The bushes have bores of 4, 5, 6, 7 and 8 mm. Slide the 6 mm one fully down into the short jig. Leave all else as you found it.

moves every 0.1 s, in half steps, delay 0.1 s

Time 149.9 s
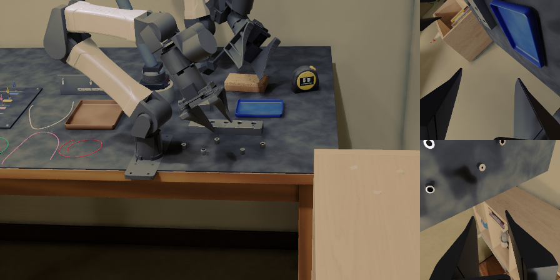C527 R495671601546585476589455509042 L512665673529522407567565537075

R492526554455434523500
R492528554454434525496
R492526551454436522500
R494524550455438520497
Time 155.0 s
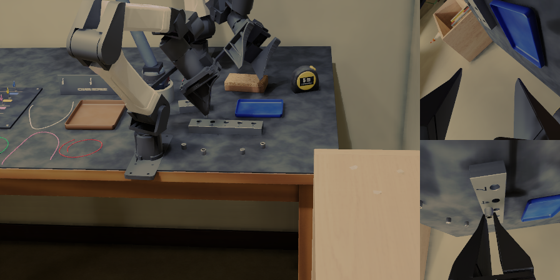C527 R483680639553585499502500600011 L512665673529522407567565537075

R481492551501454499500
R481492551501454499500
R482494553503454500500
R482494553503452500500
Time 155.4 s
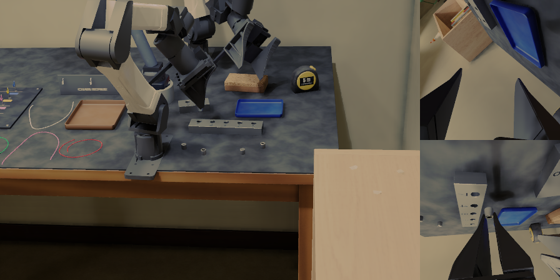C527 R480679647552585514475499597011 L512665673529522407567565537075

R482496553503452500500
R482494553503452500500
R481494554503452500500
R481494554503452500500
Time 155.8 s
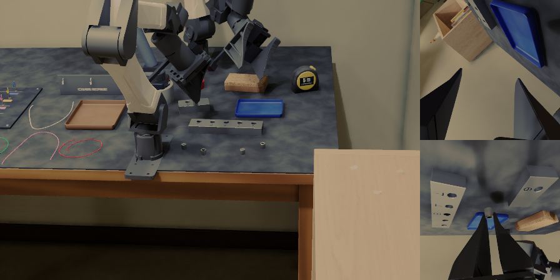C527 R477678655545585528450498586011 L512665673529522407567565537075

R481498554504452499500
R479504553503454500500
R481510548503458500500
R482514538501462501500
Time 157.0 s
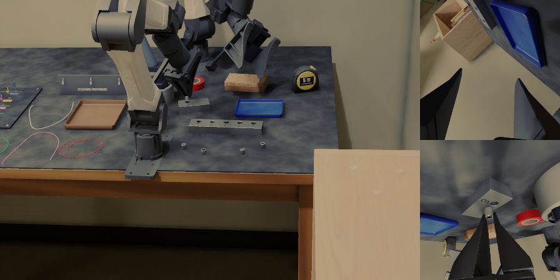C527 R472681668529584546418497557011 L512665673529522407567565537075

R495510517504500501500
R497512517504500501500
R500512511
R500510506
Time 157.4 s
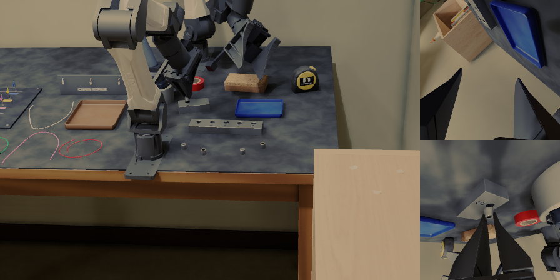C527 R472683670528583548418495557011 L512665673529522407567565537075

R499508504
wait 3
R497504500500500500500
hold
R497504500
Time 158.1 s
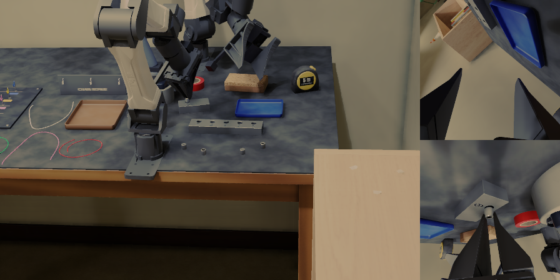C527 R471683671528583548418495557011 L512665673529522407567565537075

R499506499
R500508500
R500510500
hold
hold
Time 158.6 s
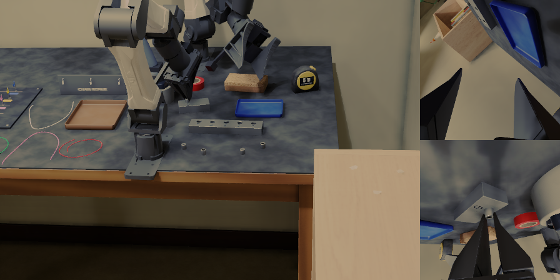C527 R471684671528583548418495557011 L512665673529522407567565537075

hold
R499506499
R499508499499500499500
R499508499
R499508499499500499513
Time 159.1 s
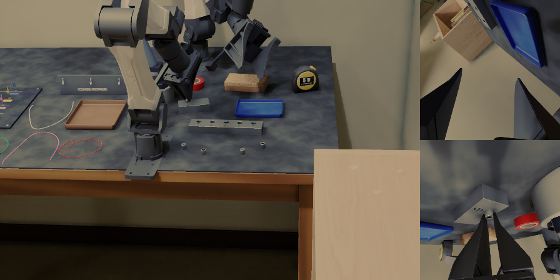C527 R471685671529583548418496557011 L512665673529522407567565537075

hold
hold
R497506497
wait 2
R496490496503500500505
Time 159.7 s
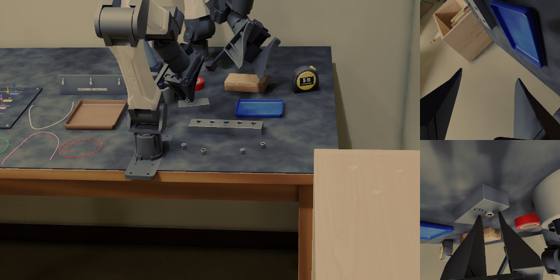C527 R471685671530583548418496557024 L512665673529522407567565537075

R494472494507500496517
R487444485513500490500
R481422476518500484513
R471408464522500480500
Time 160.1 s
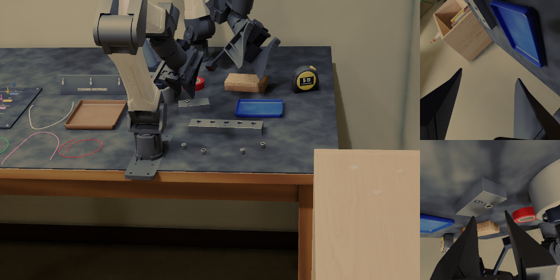C527 R470678669533578553418497556054 L512665673529522407567565537075

R465406455525500480506
R465424452521500481500
R474444455517502486500
R484468468
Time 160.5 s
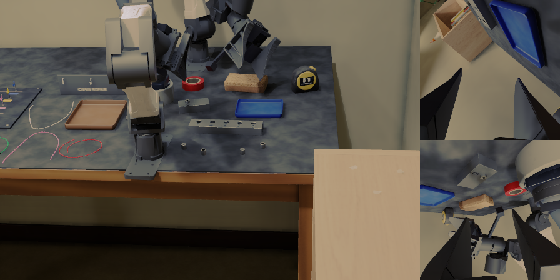C527 R464664662541566563417498556060 L512665673529522407567565537075

R494484483504502496500
R497492494
hold
hold
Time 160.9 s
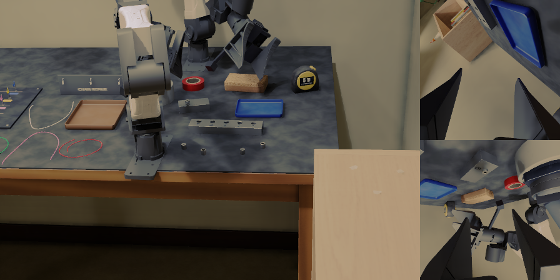C527 R463663660542565563417499556060 L512665673529522407567565537075

hold
hold
hold
hold
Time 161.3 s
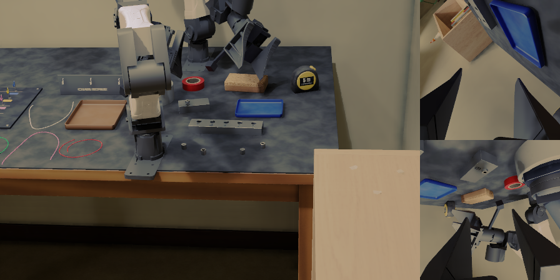C527 R463663660542565563417499556060 L512665673529522407567565537075

hold
hold
hold
hold
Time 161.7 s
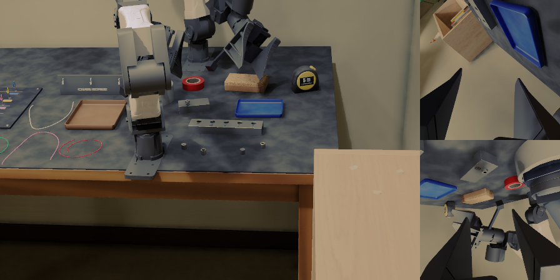C527 R463663660542565563417499556060 L512665673529522407567565537075

done
